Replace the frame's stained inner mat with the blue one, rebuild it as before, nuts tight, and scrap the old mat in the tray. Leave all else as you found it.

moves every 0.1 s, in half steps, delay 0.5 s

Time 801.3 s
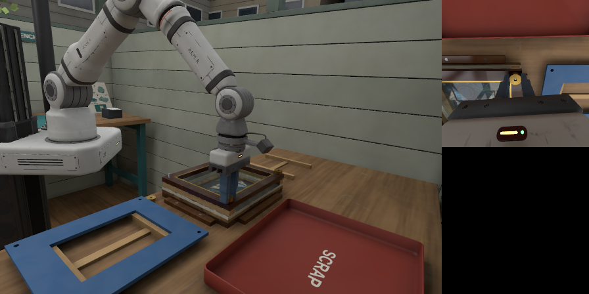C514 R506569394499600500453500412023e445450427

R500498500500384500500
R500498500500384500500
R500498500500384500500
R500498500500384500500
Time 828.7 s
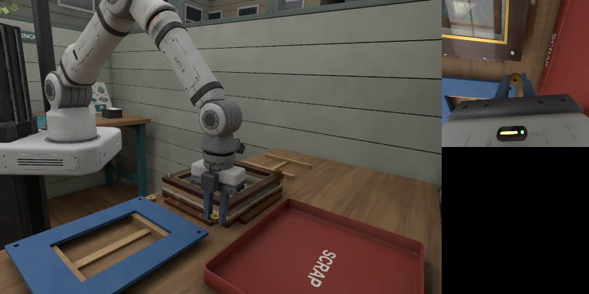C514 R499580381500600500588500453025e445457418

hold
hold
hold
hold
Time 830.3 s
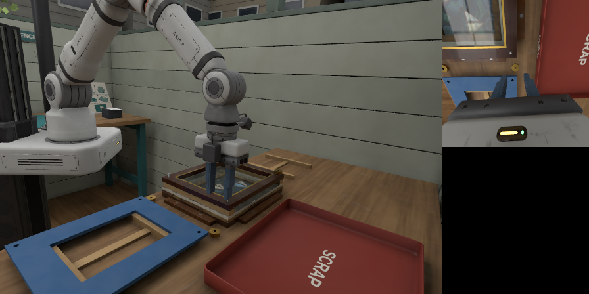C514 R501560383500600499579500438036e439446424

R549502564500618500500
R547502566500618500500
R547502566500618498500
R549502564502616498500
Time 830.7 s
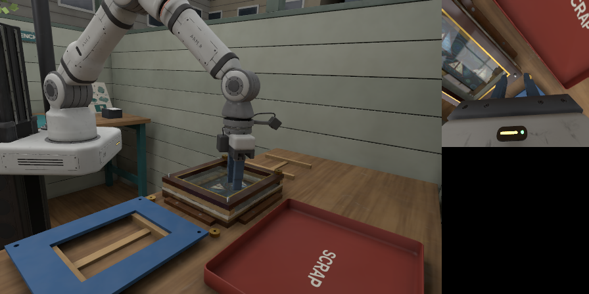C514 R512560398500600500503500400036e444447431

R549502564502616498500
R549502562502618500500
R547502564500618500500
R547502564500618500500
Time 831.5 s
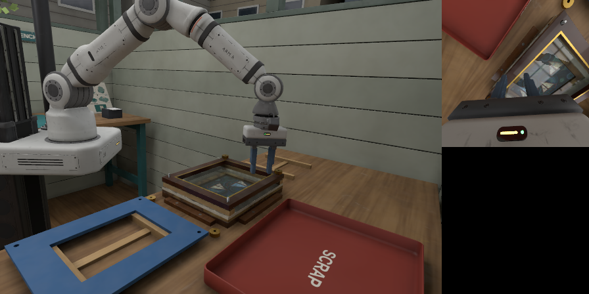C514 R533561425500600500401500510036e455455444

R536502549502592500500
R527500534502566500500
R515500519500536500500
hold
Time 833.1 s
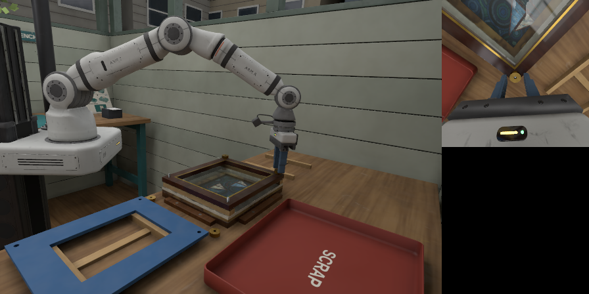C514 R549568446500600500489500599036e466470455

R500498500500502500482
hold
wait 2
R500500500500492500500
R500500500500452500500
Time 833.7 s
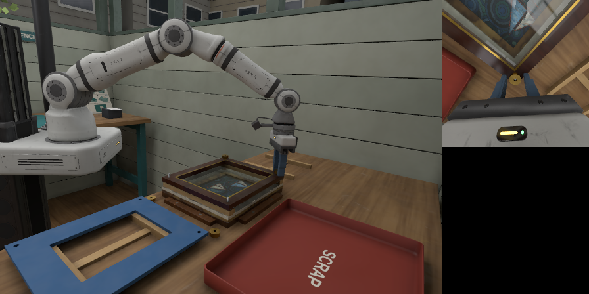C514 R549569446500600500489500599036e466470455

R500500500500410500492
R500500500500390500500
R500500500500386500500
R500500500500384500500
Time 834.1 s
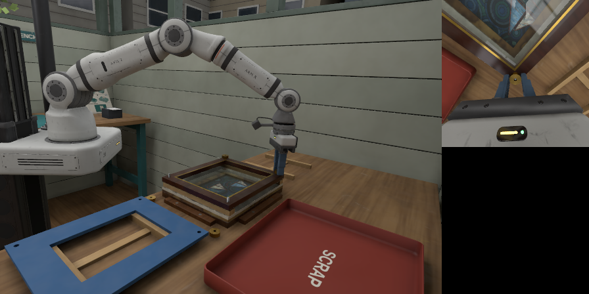C514 R549569446500600500490500599025e466470455

R500500500500384500500
R500500500500384500500
R500500500500384500500
R500500500500384500500
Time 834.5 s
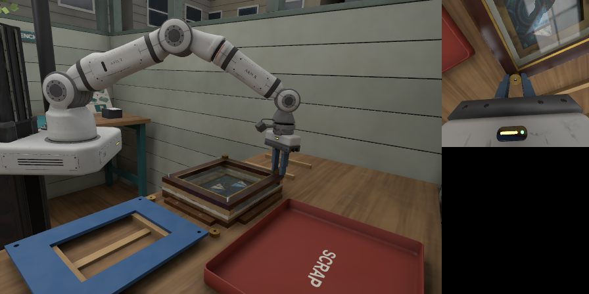C514 R549569446500600500433500574025e466470455

R500500500500386500500
R500500500500386500500
R500500500500384500500
R500500500500384500500
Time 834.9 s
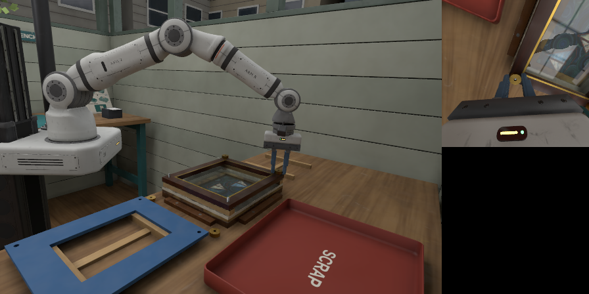C514 R549569446500600500401500510025e466470455

R500500500500384500500
R500500500500384500500
R500500500500384498500
R500500500500386498500
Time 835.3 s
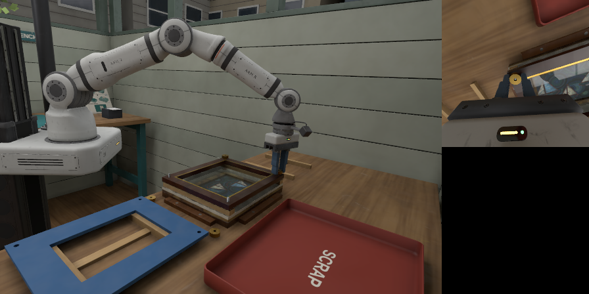C514 R549569446500600500433500426025e466470455

R500500500498386500500
R500500500498384500500
R500500500498384500500
R500500500500384500500
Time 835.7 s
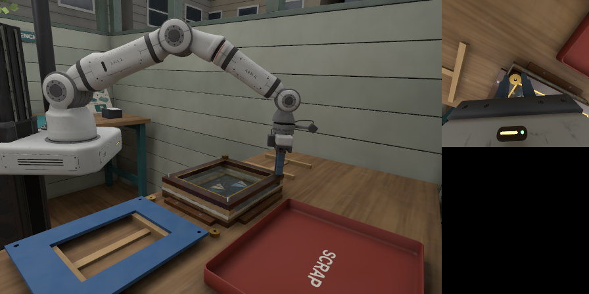C514 R549569446499600500511500401025e466470455

R500500500500384500500
R500500500500384500500
R500500500500386500500
R500500500500386500500
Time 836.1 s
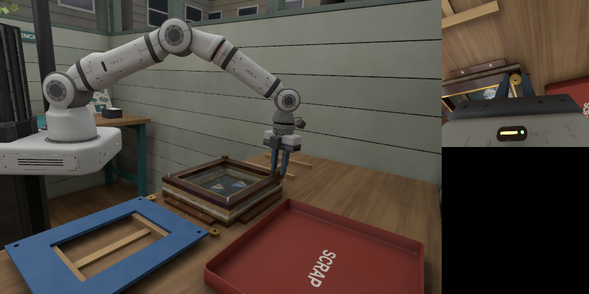C514 R549569446500600500581500441025e466470455

R500500500500384498500
R500500500500384498500
R500500500500392500500
R500500500500430500500
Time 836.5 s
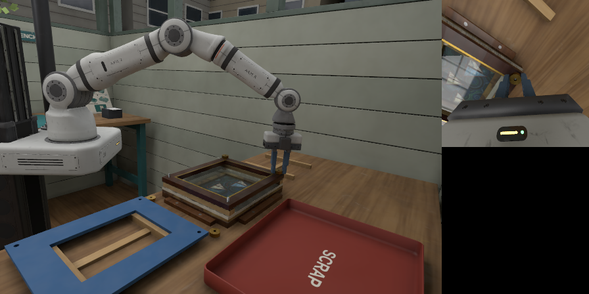C514 R549569446500600500598500521025e466470455

hold
hold
hold
R500500500500550500510
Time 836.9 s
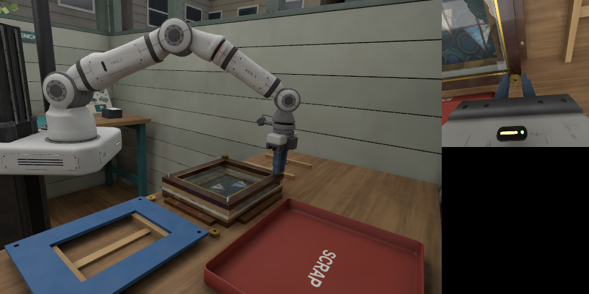C514 R549569446500600500559500581025e466470455

R500500500500600500506
R500500500500622500500
R500500500500622500500
R498500500500622500500
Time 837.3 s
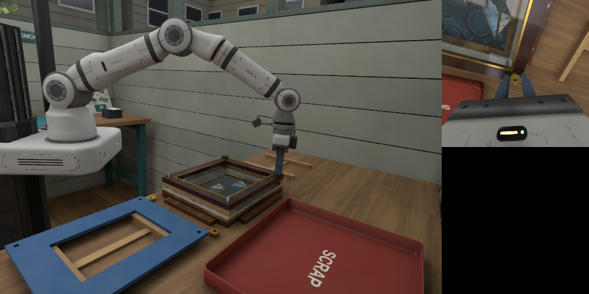C514 R549569446500600500532500595025e466470455

R498500500500624500500
R500498500500624500500
R500498500500624500500
R500500500500624500500
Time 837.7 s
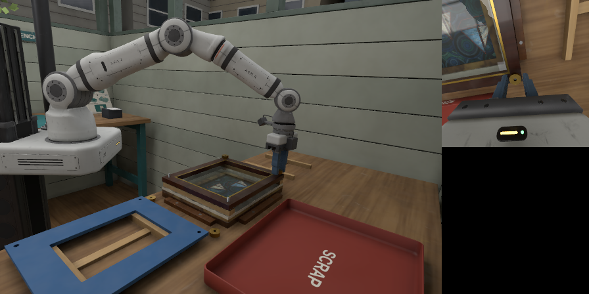C514 R549569446500600500584500554031e466470455

R500500500500624500500
R500500500500624500500
R500500500500624500500
R498500500502624500500
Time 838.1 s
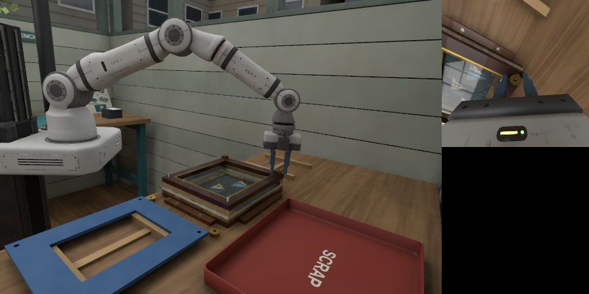C514 R549569446500600500598500479031e466470455

R498498500502622498500
R500498500500622500500
R500498500500624500500
R500502500500624500500
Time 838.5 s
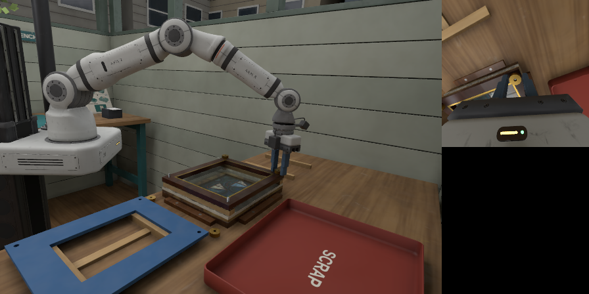C514 R549569446500600500544500410031e466470455

R500500500500624500500
R500500500500624500500
R500500500502624500500
R498500500502624500500
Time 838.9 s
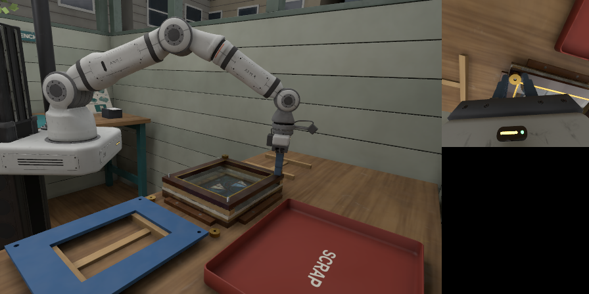C514 R549569446500600500458500409031e466470455

R500498500500622500500
R500498500500622500500
R500500500500608500489
R498500500500526500500
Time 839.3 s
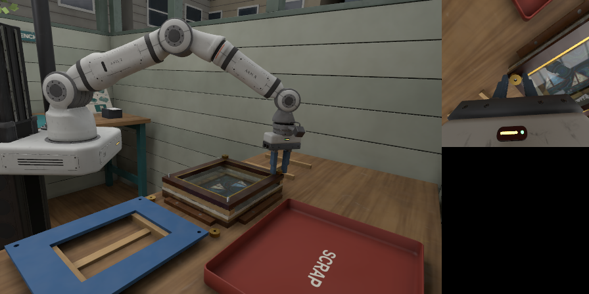C514 R549569446500600500403500476031e466470455

R500500500500434500500
R500498500500386498500
R500498500500376498500
R500498500498376500500
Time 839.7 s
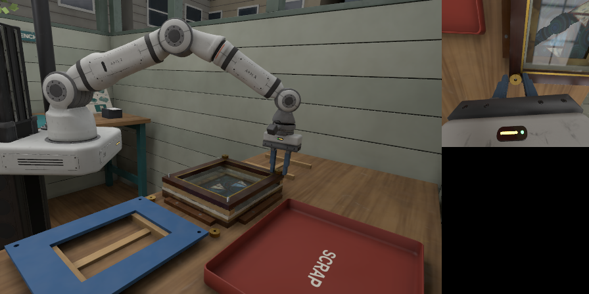C514 R549569446500600500420500561031e466470455

R500498500498376500500
R500498500500376500500
R500498500500376500500
R500498500500376500500
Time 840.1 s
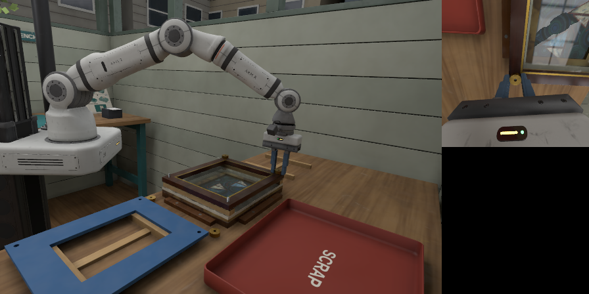C514 R549569446500600501405500531024e466470455

R500498500500376500500
R500498500500376500500
R500498500498376500500
R500498500498376500500
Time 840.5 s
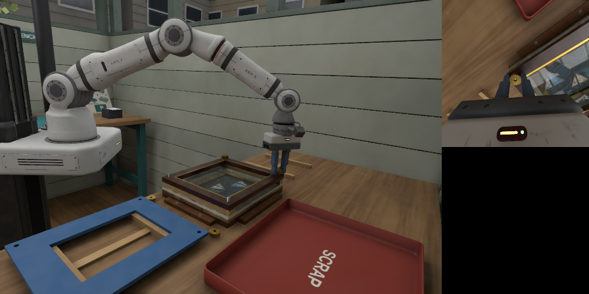C514 R549569446500600500417500444024e466470455

R500498500500376500500
R500498500500376500500
R500498500500376500500
R500498500500378500500
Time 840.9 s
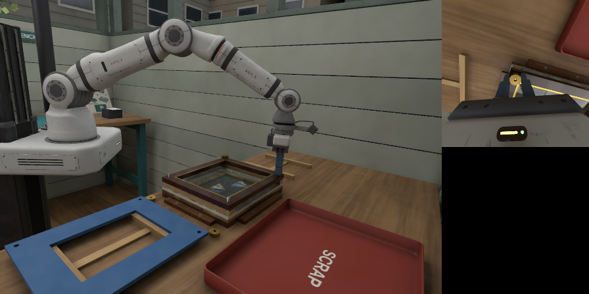C514 R549569446500600500480500402024e466470455

R500498500500378500500
R500498500500376500500
R500498500500376498500
R500498500500376498500
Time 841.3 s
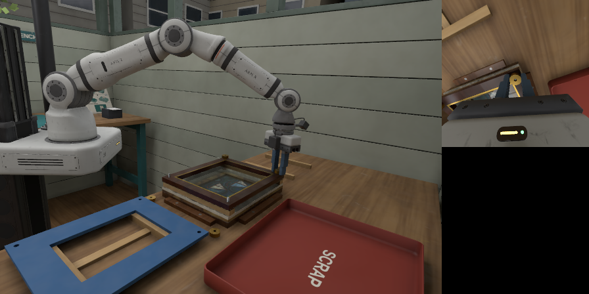C514 R549569446500600500565500424024e466470455

R500498500500376500500
R500498500500376500500
R500498500500384500500
R500498500500426498500
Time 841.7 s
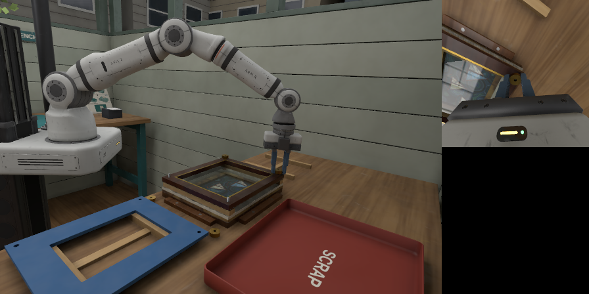C514 R549569446500600500599500514024e466470455

R500498500500472498500
hold
R500498500500500500500
hold
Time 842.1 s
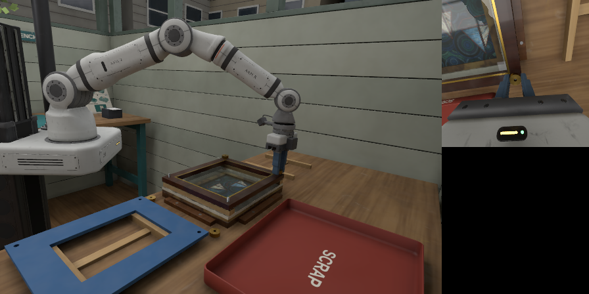C514 R549569446500600500552500586024e466470455

R500498500500508500510
R500500500500550500507
R500500500500594500500
R498500500500618500500
R498500500500624500500
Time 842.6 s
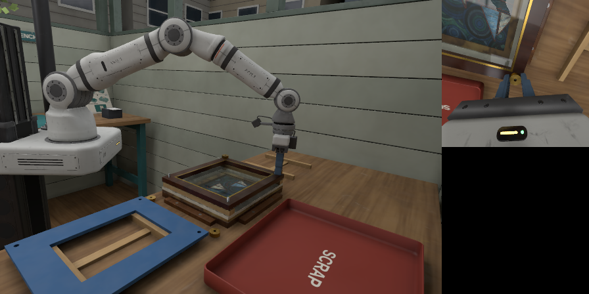C514 R549569446500600500532500595024e466470455

R500498500500624500500
R500500500500624500500
R500500500502624500500
R498500500502624500500
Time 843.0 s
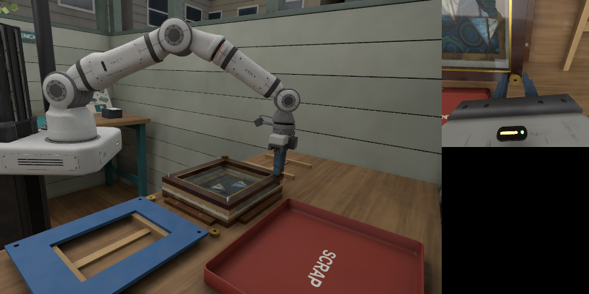C514 R549569446500600500562500579031e466470455

R500498500500622500500
R500500500500622500500
R500500500500624500500
R498500500502624500500
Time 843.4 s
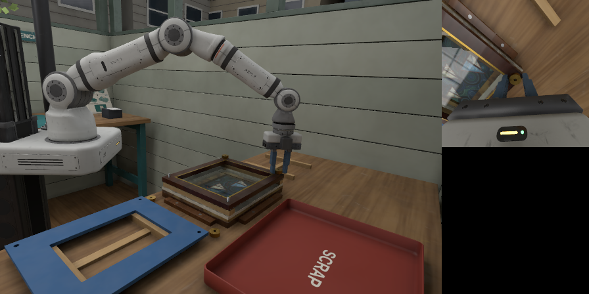C514 R549569446500600500600500501031e466470455

R500498500502624500500
R500498500500624500500
R500500500500624500500
R498500500500624500500
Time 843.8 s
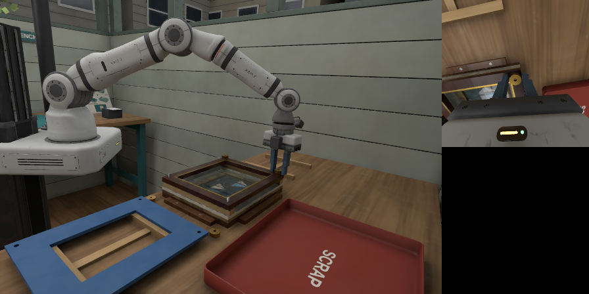C514 R549569446500600500555500416031e466470455

R500500500502624500500
R500500500502622500500
R500500500500622500500
R498498500500624500500
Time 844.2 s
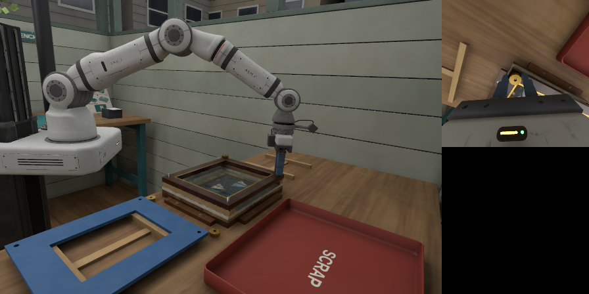C514 R549569446500600500479500402031e466470455

R500498500500624500500
R500500500500624500500
R500500500500624500500
R498500500500608500489
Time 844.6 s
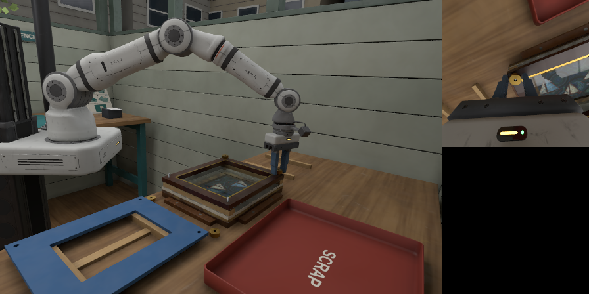C514 R549569446500600500406500465031e466470455

R500498500500524498500
R500500500500432500500
R500498500500386500500
R500498500500378500500
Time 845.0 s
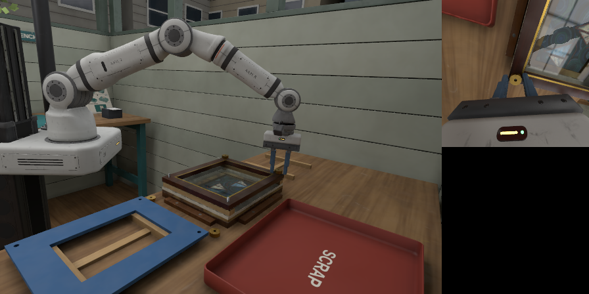C514 R549569446500600500409500542031e466470455

R500498500500376500500
R500498500500376500500
R500498500500376500500
R500498500500376500500
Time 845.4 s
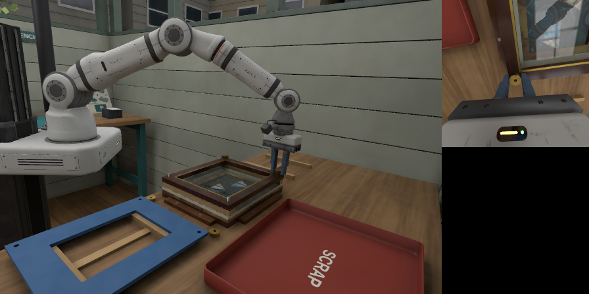C514 R549569446500600500414500550025e466470455

R500498500500376500500
R498498500500376500500
R498498500500376500500
R498498500500376500500
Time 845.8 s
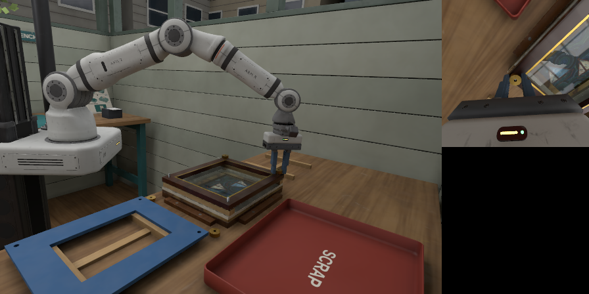C514 R549569446500600500403500475025e466470455

R498498500500376500500
R498498500500376500500
R498498500500376498500
R498498500500378498500
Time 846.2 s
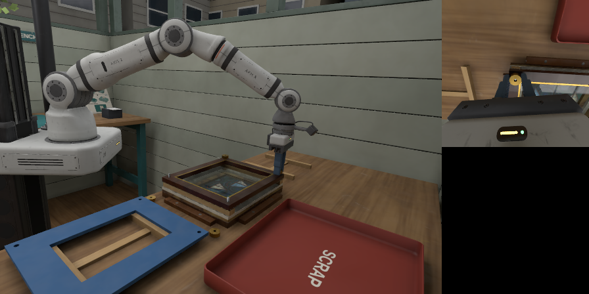C514 R549569446500600500459500409025e466470455

R498498500498378500500
R500498500498376500500
R500498498498376500500
R500498498500376500500
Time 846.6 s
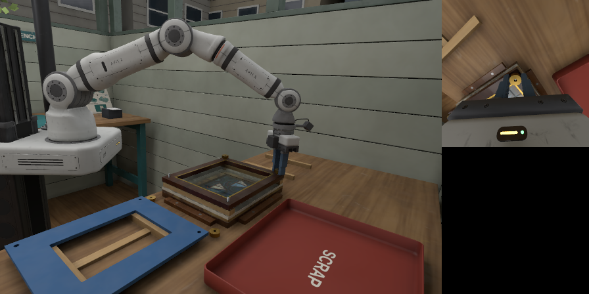C514 R549569446499600500546500411025e466470455

R500498498500376500500
R500500498500376498500
R500500500498376498500
R500498500498384500500
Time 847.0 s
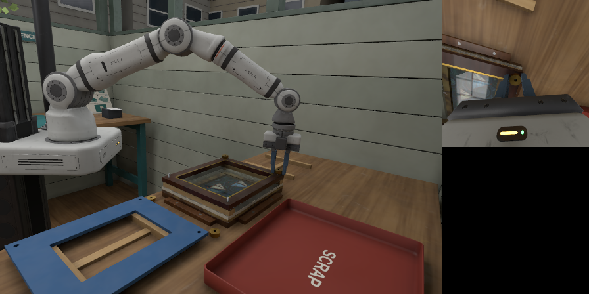C514 R549569446500600500598500480025e466470455

R500498500500426500500
R500500500500472500500
hold
hold
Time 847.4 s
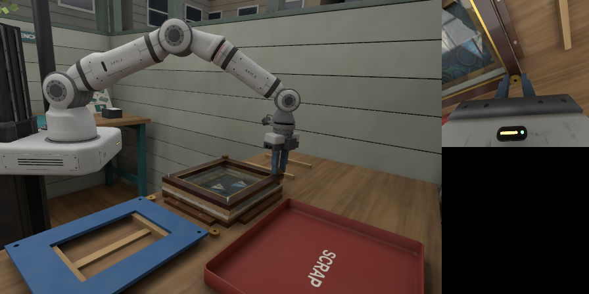C514 R549569446500600500577500564025e466470455

R500500500500550500510
R500500500500600500506
R500500500500622500500
R500498500500622500500
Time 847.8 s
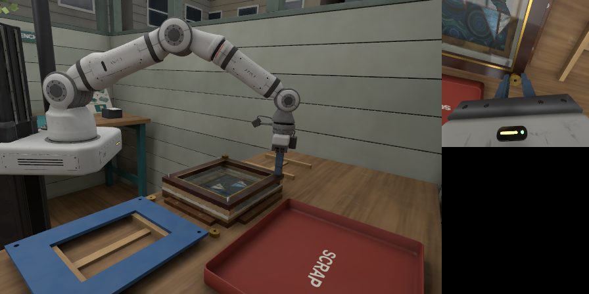C514 R549569446500600500532500595025e466470455

R500498500500624500500
R500500500500624500500
R500500500500624500500
R500500500500624500500
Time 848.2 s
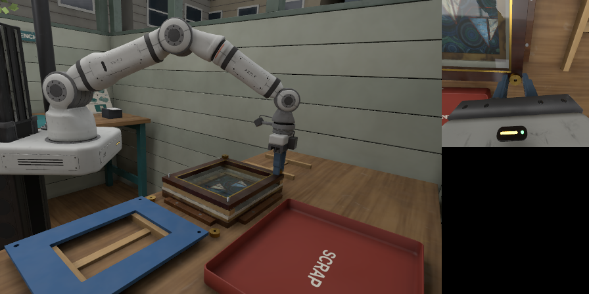C514 R549569446500600500562500579035e466470455

R498500500500624500500
R498500500500622500500
R500498500500622498500
R500498500500624498500
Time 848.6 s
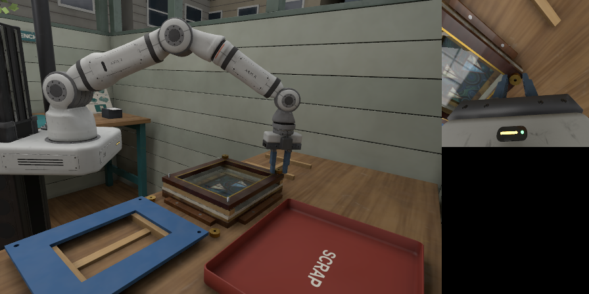C514 R549569446500600500600500501031e466470455

R500500500502624500500
R500500500502624500500
R500500500500624500500
R498498500500624500500
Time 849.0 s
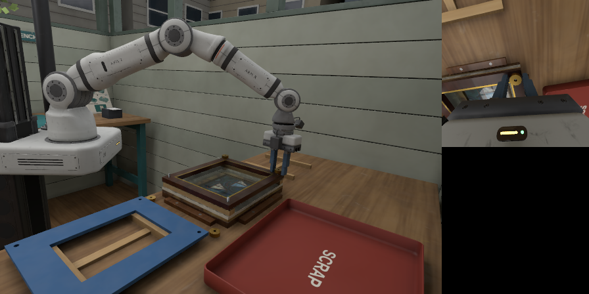C514 R549569446500600500563500423031e466470455

R500500500502624500500
R500500500502624500500
R500500500500622500500
R498498500500622500500
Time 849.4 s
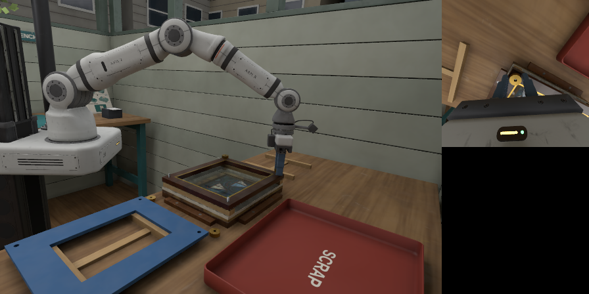C514 R549569446500600500468500405031e466470455

R500498500500624500500
R500500500500624500500
R500500500500624500500
R498500500500608500484
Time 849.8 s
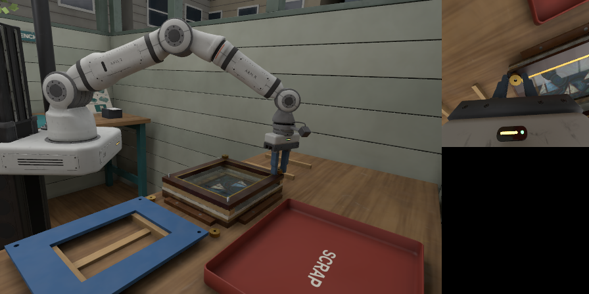C514 R549569446500600500410500455031e466470455

R500498500500524500500
R500500500500432500500
R500500500500386498500
R500500500500378500500
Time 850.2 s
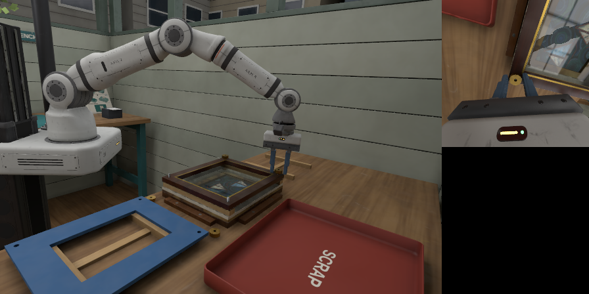C514 R549569446500600500409500542031e466470455

R500500500500376500500
R500500500500376500500
R500500500500376500500
R500500500500376500500
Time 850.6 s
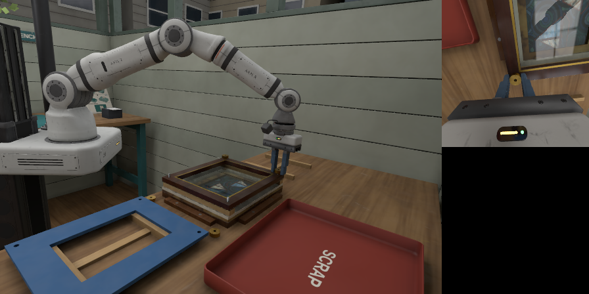C514 R549569446500600500420500560024e466470455

R500500500500376500500
R500500500500376500500
R500500500500376500500
R500500500500376498500
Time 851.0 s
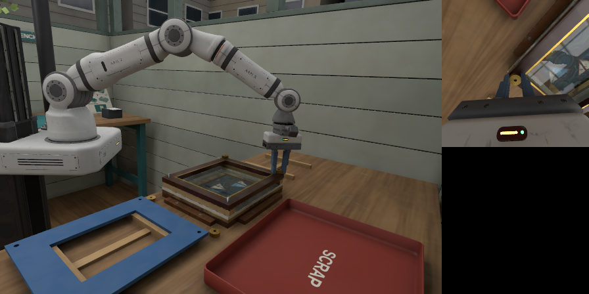C514 R549569446500600500403500475023e466470455

R500500500500376498500
R500500500498376500500
R500500500498376500500
R500500500500378500500
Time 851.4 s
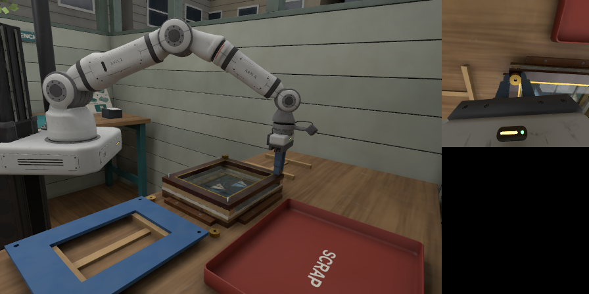C514 R549569446499600500459500409023e466470455

R500500500500378500500
R500500500498376498500
R500500500500376498500
R500500500500376500500
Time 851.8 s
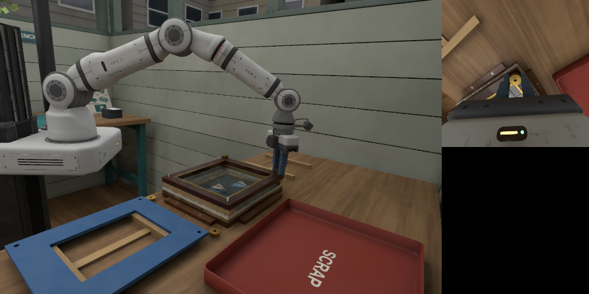C514 R549569446500600500546500411023e466470455

R500500500500376500500
R500500500500376500500
R500500500500376498500
R500500500500384498500
